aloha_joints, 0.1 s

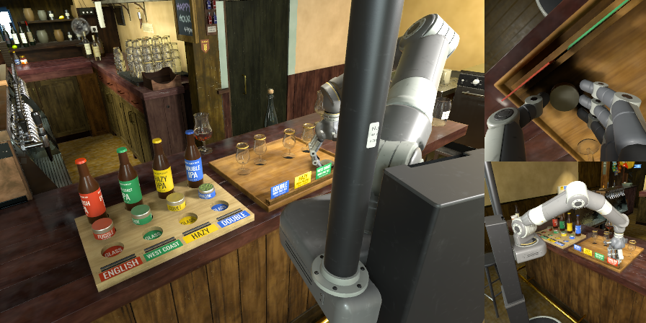R joints 56 57 49 91 -68 65 -75, 613 -236 31, 0 1 -100, 39 92 1, 54, tips 0 -41 176, 30 35 178, 0 36 178, -30 35 178. Torso joints 987. Base. Camera -376 403 622, 85 -25 -46, -29 -95 -4
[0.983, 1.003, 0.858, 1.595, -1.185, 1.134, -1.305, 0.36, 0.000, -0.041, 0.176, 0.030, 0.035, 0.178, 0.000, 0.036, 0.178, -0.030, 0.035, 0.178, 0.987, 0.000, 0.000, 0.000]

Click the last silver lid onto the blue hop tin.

[0.984, 1.007, 0.859, 1.594, -1.183, 1.133, -1.307, 0.37, 0.000, -0.042, 0.176, 0.030, 0.030, 0.178, 0.000, 0.037, 0.178, -0.030, 0.030, 0.178, 0.987, 0.000, 0.000, 0.001]
